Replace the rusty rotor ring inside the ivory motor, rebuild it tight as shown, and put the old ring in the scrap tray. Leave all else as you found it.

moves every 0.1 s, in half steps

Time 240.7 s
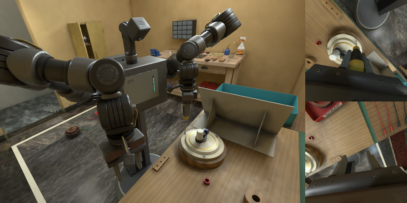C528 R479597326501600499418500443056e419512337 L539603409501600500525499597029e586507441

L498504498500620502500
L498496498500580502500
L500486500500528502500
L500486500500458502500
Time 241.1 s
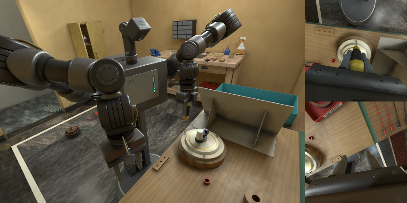C528 R479597326501600499418500443056e419512337 L539602409500600500572500569029e586507442

L500490502500404500500e498492508
L501498504500376500500e495492505
L502500502500370500500
L500500502500368500500
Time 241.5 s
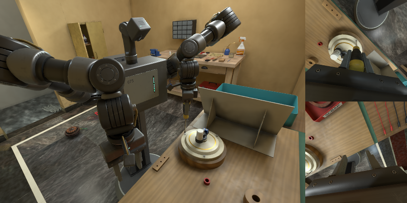C528 R479597326501600499418500443056e419512337 L539601409500600500506500600029e586506443

L500498502500368500500e496496501
L499498504500368500500
L497500503500368500500
L495500503500368500500e494496501
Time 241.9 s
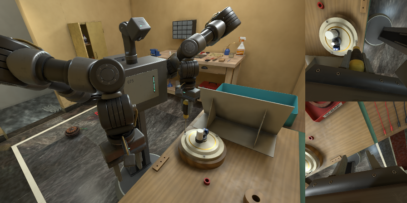C528 R479597326501600499418500443056e419512337 L539601410500600500426500567029e586506444

L498500502500368500500
L498498500500368498500
L498500500500368500500e494496499
L498500500500368500500
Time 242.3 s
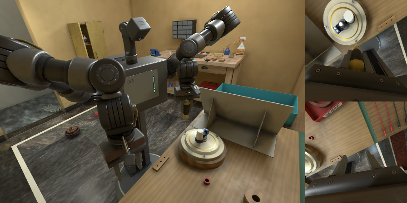C528 R479597326501600499418500443056e419512337 L538601410500600500401500484029e585505443

L498500500500368500500
L498500500500368500500e494496501
L498500500500368500500
L498498498500368500500
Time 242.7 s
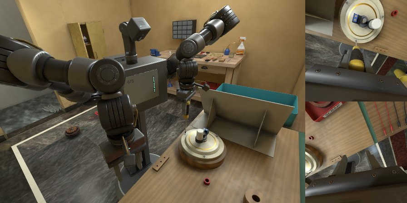C528 R479597326501600499418500443056e419512337 L538601410500600500451500413029e584504444

L498498498500368500500e494496499
L500500498500366500500
L500500498500368500500
L500500498500368500500e496496501
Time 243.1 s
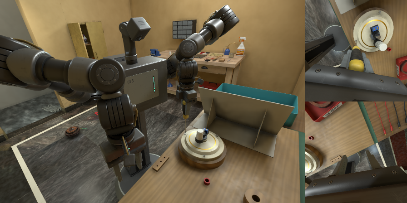C528 R479597326501600499418500443056e419512337 L538601409500600500538500407029e584504443

L500500498500376500500
L500508498500418500500
L500518500500468500500
L500516500500518500500
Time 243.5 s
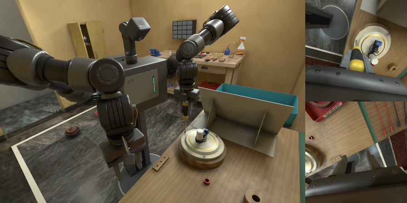C528 R479597326501600499418500443056e419512337 L538602409500600500582500443029e583504442

L500508502500544500500
L500506502500538500500
hold
L502506500
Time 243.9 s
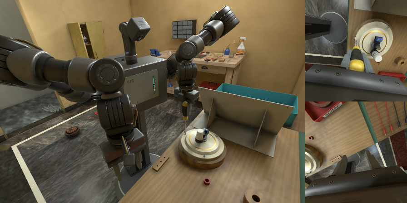C528 R479597326501600499418500443056e419512337 L538603409501600500569499427029e583505442

hold
hold
L502506500500550500500e500500498
L500506502500598500500
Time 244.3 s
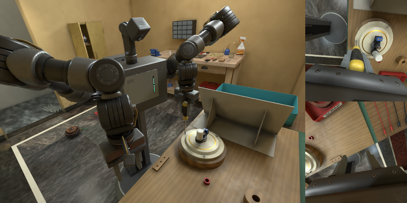C528 R479597326501600499418500443056e419512337 L538603409500600500562500421029e584505442

L500506502500624500500e500504498
L502506502500626500500
L502506502500628500500
L502506502500630500500e503504497
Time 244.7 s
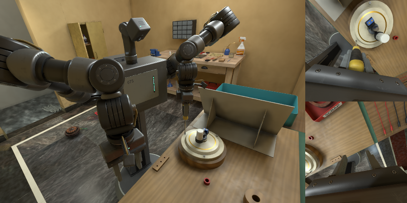C528 R479597326501600499418500443056e419512337 L537603409500600500482500402029e584506442

L502506502500628500500
L503506503500628500500
L504506501500628500500e505506497
L504506501500628502500
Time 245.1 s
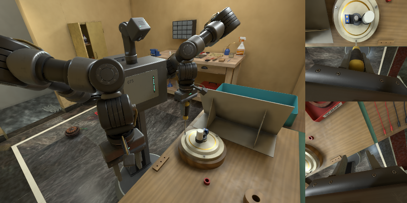C528 R479597326501600499418500443056e419512337 L538603410500600501414501449029e585506442

L504506501498628502500e504504501
L504506501498628502500
L502506498498628500500
L503506497500628500500e505508497
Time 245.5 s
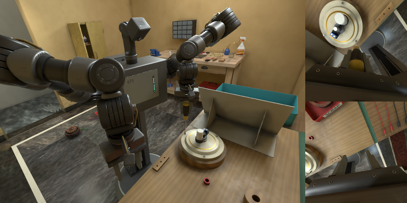C528 R479597326501600499418500443056e419512337 L538603410500600500405500531029e586507442

L503506497500628502500
L503506497500628502500
L500506498498630502500e505506497
L501506496500628502500
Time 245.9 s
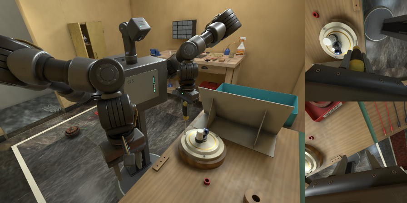C528 R479597326501600499418500443056e419512337 L539603410501600501462500592029e586507442

L501506496500628502500
L499506496500628502500e505508497
L498506498500628502500
L498504498500620502500
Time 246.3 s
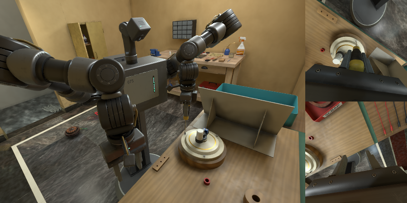C528 R479597326501600499418500443056e419512337 L539603409501600500545499589029e586508441

L498496498500580502500
L500486500500528502500e499490512
L500486500500460502500e497486514
L500490502500406500500e498490510
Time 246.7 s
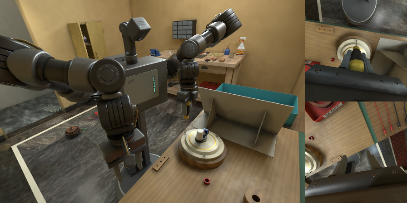C528 R479597326501600499418500443056e419512337 L539601409500600500565500576029e586507442

L499498504500376500500e500498502
L502500502500368500500
L502500502500368500500e500496502
L499500504500370500500
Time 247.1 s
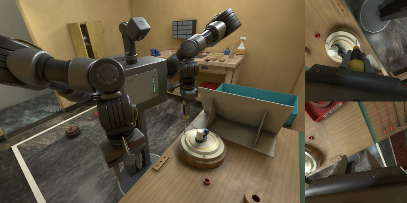C528 R479597326501600499418500443056e419512337 L539601409500600500484500599029e586507443

L497498503500370500500
L497500503500370500500e497496503
L498500502500368500500
L498500502500366500500
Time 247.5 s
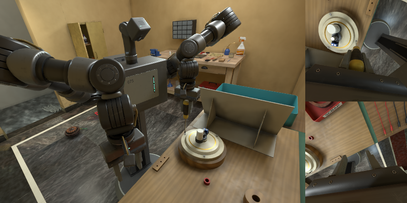C528 R479597326501600499418500443056e419512337 L539601410500600500413500549029e586506443

L498498502500368500500e494494501
L498500502500368500500
L498500500500368500500
L496500499500368500500e494496499
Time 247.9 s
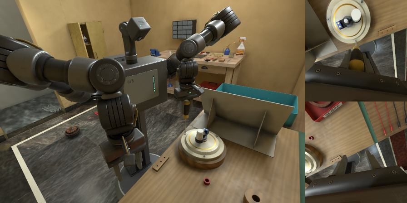C528 R479597326501600499418500443056e419512337 L538601410500600500407500463029e585506443

L498498498500368500500
L498498498500368498500
L498498498500368500500e494496501
L498500498500368500500
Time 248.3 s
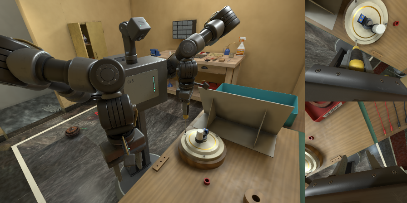C528 R479597326501600499418500443056e419512337 L538601409500600500471500404029e584505443

L500500498500368500500
L500500498500368500500e498498500
L500500498500368500500
L500502498500376500500e498496502
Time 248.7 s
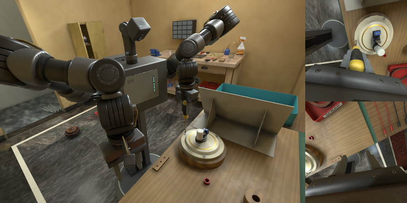C528 R479597326501600499418500443056e419512337 L538601409500600500557500418029e584504443

L500510500500416500500
L500518500500468500500
L500514500500518500500
L500508500500552500500
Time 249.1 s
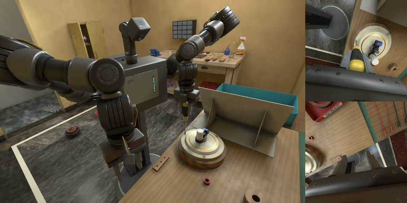C528 R479597326501600499418500443056e419512337 L538603409500600500579500439029e584505442

L500506502500586500500e503504497
L502506502500610500500
L502506502500622500500e502504498
L502506502500626500500
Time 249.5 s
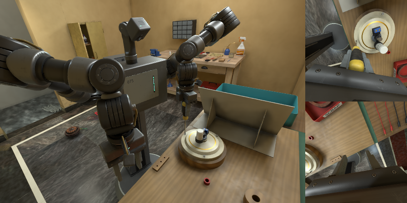C528 R479597326501600499418500443056e419512337 L537603409500600500525500403029e584506442

L502506502500628500500
L502506502500628500500e503504497
L503506503500628500500
L503506503500626500500
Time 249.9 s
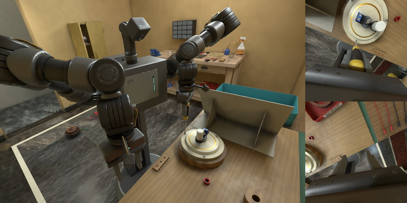C528 R479597326501600499418500443056e419512337 L538603410500600501443501418029e585506441

L504506501498626500500e504506499
L504506501500628500500
L504506499500628502500e504504501
L504506499500628502500
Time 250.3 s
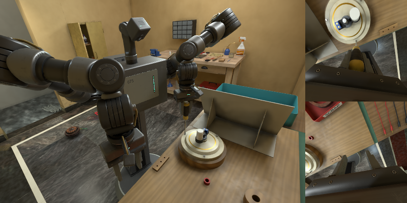C528 R479597326501600499418500443056e419512337 L538603410500600501401500488029e585507441

L502506498498628502500
L502506498498628502500
L502506498498628502500e504506499
L503506497500626502500
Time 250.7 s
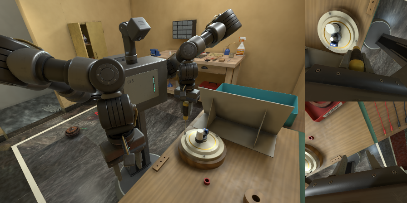C528 R479597326501600499418500443056e419512337 L539603410501600501426500567029e586508441

L501506496500626502500
L501506496500628502500e505508497
L501506496500630502500
L498506498500630502500
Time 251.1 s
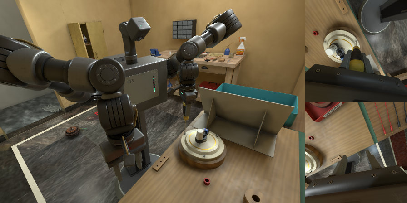C528 R479597326501600499418500443056e419512337 L539603409501600501500499600029e586508441

L498506498500630502500e505508497
L498506498500624502500
L498506498500586502500
hold
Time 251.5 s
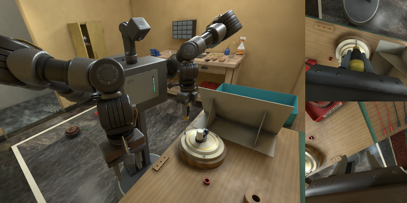C528 R479597326501600499418500443056e419512337 L539603409501600500567500574029e587509441

hold
hold
L500506500500496502500
L500506500500488502500
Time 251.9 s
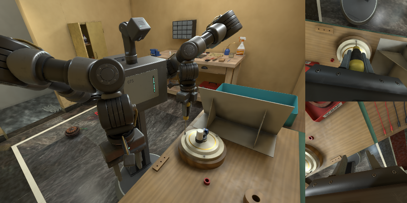C528 R479597326501600499418500443056e419512337 L539603409501600500569500573029e587509441

L500502500
L500496500500494500500
L500488500
L500480500
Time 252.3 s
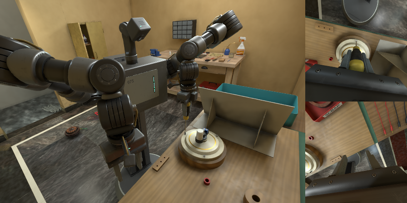C528 R479597326501600499418500443056e419512337 L539602409500600500565500576029e587509441

L500482502
hold
hold
hold
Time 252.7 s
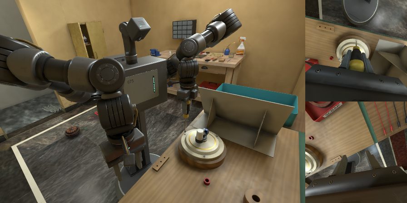C528 R479597326501600499418500443056e419512337 L539600409500600500565500576029e587507442

L503482503500468500500e498486518
L507464508500434500500e501476533
L514466520500402500500e509480541
L522480530500386500500e518490541
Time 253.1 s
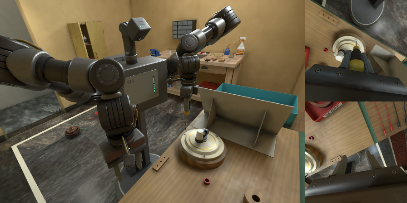C528 R479597326501600499418500443056e419512337 L540595410500600500532500595029e587504447

L528494533500378500500e523496542
L530496531500376500500e523498544
L532498530500374500500e523500542
L535496526500374500500e521500542
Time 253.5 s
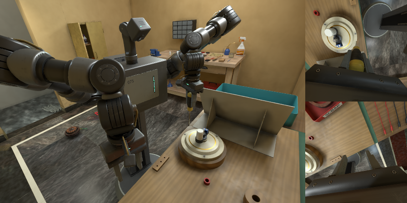C528 R479597326501600499418500443056e419512337 L546594417500600500450500587029e592504456

L536496520500374500500e520502539
L540498515500372500500e518504537
L543500510500374498500e517506533
L544500504500374498500e516506530
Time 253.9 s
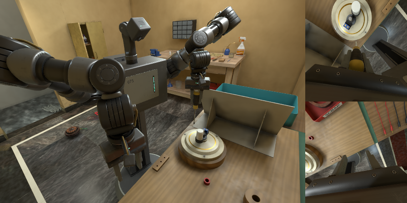C528 R479597326501600499418500443056e419512337 L554594420500600500402500519029e596505463

L543500501500374500500e515508526
L542498497500372500500e516508522
L543498493500374498500e513508515
L541500489500374498500e510508512
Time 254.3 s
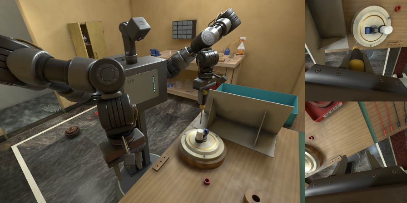C528 R479597326501600499418500443056e419512337 L562594419500600500422500438029e599507468

L542500487500374498500e508508508
L539500482498372500500e509508504
L537500480498372500500e508508500
L534502477500374500500e506510493
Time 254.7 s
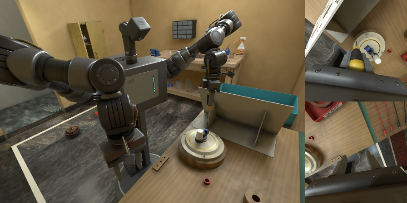C528 R479597326501600499418500443056e419512337 L570594416500600500497500400029e601508469

L531502472500374500500e503510484
L528504467500374498500e503510478
L522504464500374498500e500510473
L519506461500374500500e498512471
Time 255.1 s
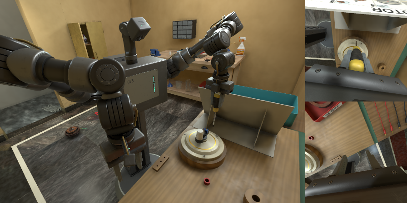C528 R479597326501600499418500443056e419512337 L576595410500600500574500433029e601511465

L515506460498374500500e499512469
L511508459498376500500e499514467
L509508461500382500500e497514467
L507508467500398500500e494506472
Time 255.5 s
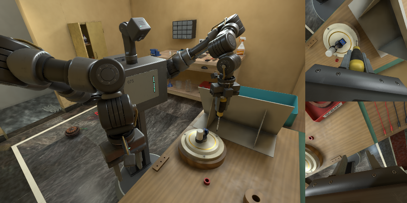C528 R479597326501600499418500443056e419512337 L578596402500600500599500510029e601513458

L504504480500436500500e493498484
L500500492
L498498500498494500500
hold
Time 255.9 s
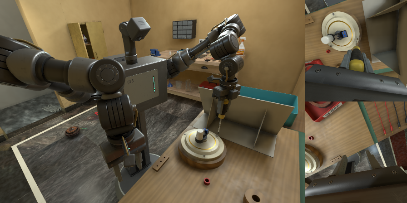C528 R479597326501600499418500443056e419512337 L579597399500600500592500538029e600513456

hold
hold
L502514509502496500500
L505528515502494500500
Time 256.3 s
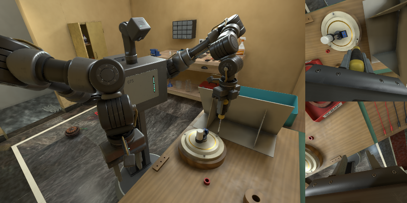C528 R479597326501600499418500443056e419512337 L579598400500600500592500540029e600513456

L505532513500494500500
L505526507
hold
L500508500
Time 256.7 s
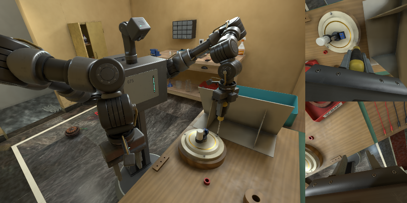C528 R479597326501600499418500443056e419512337 L579602401500600500591500542029e603516457

hold
hold
hold
L500508498500550500500
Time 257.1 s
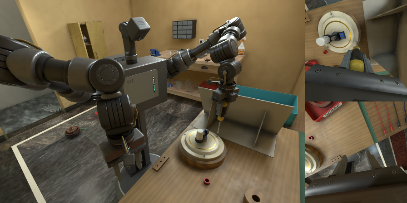C528 R479597326501600499418500443056e419512337 L579602401500600500592500540029e602516457

L498508498500600500500e494494499
L498508500500628500500e492490500
L498508500500630500500e494490501
L498508502500632500500e494492499
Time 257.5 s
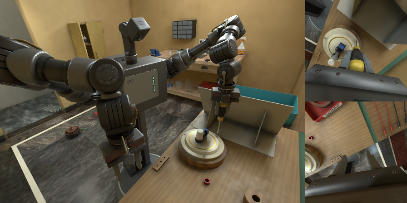C528 R479597326501600499418500443056e419512337 L579602401500600500591500459029e601514457

L500508502500632500500e494492501
L500508502500632500500e494492501
L502508502500632500500e494492501
L502508500500630500500e494490501
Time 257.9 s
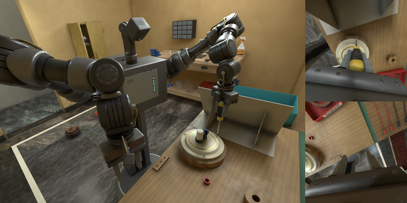C528 R479597326501600499418500443056e419512337 L578602402500600500526501403029e600512457

L502508502500632500500e494492501
L502508500498632500500e494492501
L504508501498632500500e495492503
L504508501498632500500e503502503
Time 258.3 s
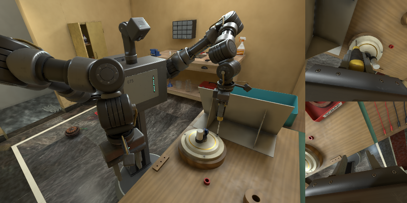C528 R479597326501600499418500443056e419512337 L578602403500600501441501419029e598510457

L504508501498632500500e512512503
L506508499498632502500e509510504
L506508499498632502500
L505508497498632502500
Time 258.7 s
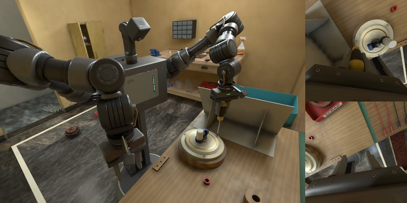C528 R479597326501600499418500443056e419512337 L579602403500600501400500494029e599510458

L503508497498630500500e508510500
L503508497498632500500
L505508495498632502500
L505508495498632502500
